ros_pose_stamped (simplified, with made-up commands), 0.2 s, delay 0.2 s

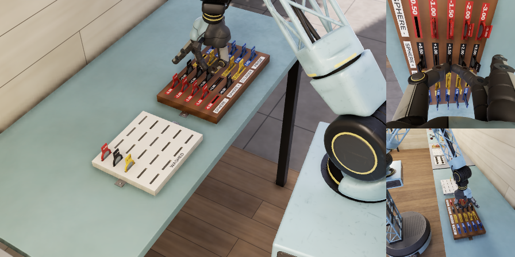R 572 -415 71, 10 -2 -99, 98 -14 10, 0, tips 0 -13 176, 30 102 174, 0 10 178, -30 102 174. Camera 69 738 996, 32 -65 -69, -91 -41 -4
pose: {position: {x: 0.5717, y: -0.4147, z: 0.0711}, orientation: {x: 0.754, y: 0.655, z: 0.032, w: 0.041}}
gripper: {position: 0.0000}
thumb: {thumb_x: 0.0000, thumb_y: -0.0129, thumb_z: 0.1756}
index: {index_x: 0.0303, index_y: 0.1019, index_z: 0.1741}
middle: {middle_x: 0.0000, middle_y: 0.0103, middle_z: 0.1781}
ring: {ring_x: -0.0303, ring_y: 0.1021, ring_z: 0.1740}

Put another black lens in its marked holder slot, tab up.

pose: {position: {x: 0.5718, y: -0.4149, z: 0.0731}, orientation: {x: 0.754, y: 0.655, z: 0.033, w: 0.041}}
gripper: {position: 0.0080}
thumb: {thumb_x: 0.0000, thumb_y: -0.0184, thumb_z: 0.1757}
index: {index_x: 0.0303, index_y: 0.1064, index_z: 0.1716}
middle: {middle_x: 0.0000, middle_y: 0.0166, middle_z: 0.1782}
ring: {ring_x: -0.0303, ring_y: 0.1066, ring_z: 0.1715}
